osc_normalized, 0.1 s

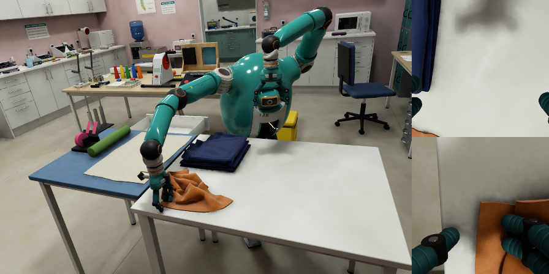R 483 -653 819, -2 4 -100, -82 58 3, 39, tips 0 -29 146, 12 27 146, -12 28 146. L 354 -121 1085, 1 0 -100, 54 84 0, 112, tips 0 65 145, 12 -64 147, -12 -64 147. Base. Camera 1380 -709 1476, -88 24 -41, 31 95 -10

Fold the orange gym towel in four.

[0.000, 0.000, 0.000, 0.000, 0.000, 0.000, 0.37, 0.000, 0.000, 0.000, 0.000, 0.000, 0.000, 0.000, 0.000, 0.000, 0.000, 0.000, 0.000, 0.000, 0.000, 0.000, -0.78, 0.000, 0.000, 0.000, 0.000, 0.000, 0.000, 0.000, 0.000, 0.000, 0.000, 0.000, 0.000]
